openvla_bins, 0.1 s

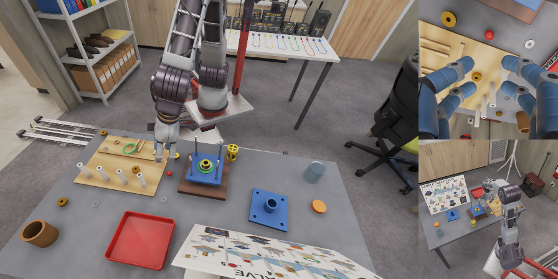R -150 42 613, -26 68 69, 23 73 -64, 32, tips 18 -24 147, 18 24 147, -18 25 146, -18 -24 147. Base. Camera 1422, 4 -68 -73

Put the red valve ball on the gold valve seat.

127 138 139 128 128 129 65 128 128 128 128 128 128 128 128 128 128 128 128 128 128 128
